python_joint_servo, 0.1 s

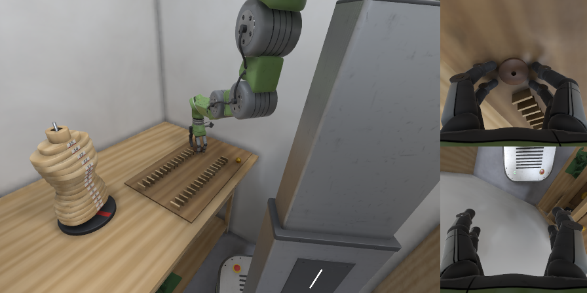R joints -17 -68 70 106 127 138 54, 261 -141 200, 0 0 -100, 0 100 0, 126, tips 18 -74 147, 18 74 147, -18 74 147, -18 -74 147. L joints 27 4 50 22 27 -91 33, 488 403 25, 0 0 -100, -84 -54 0, 58, tips 19 37 146, 18 -37 146, -18 -37 147, -18 37 146. Torso joints 796. Base. Camera -459 277 637, 85 0 -53, 5 -100 8
right.servo_j([-0.299, -1.180, 1.218, 1.849, 2.220, 2.416, 0.949])
right.gripper.move(0.126)
right.move_thumb(0.018, -0.074, 0.147)
right.move_index(0.018, 0.074, 0.147)
right.move_middle(-0.018, 0.074, 0.147)
right.move_ring(-0.018, -0.074, 0.147)
left.servo_j([0.469, 0.065, 0.878, 0.389, 0.473, -1.590, 0.572])
left.gripper.move(0.058)
left.move_thumb(0.019, 0.037, 0.146)
left.move_index(0.018, -0.037, 0.146)
left.move_middle(-0.018, -0.037, 0.147)
left.move_ring(-0.018, 0.037, 0.146)
torso.move(0.796)
base.move(0.000, 0.000, 0.000)

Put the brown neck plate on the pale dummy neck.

right.servo_j([-0.299, -1.179, 1.219, 1.848, 2.220, 2.417, 0.949])
left.servo_j([0.469, 0.069, 0.868, 0.390, 0.469, -1.578, 0.567])
left.gripper.move(0.059)
left.move_thumb(0.019, 0.038, 0.146)
left.move_middle(-0.018, -0.038, 0.146)
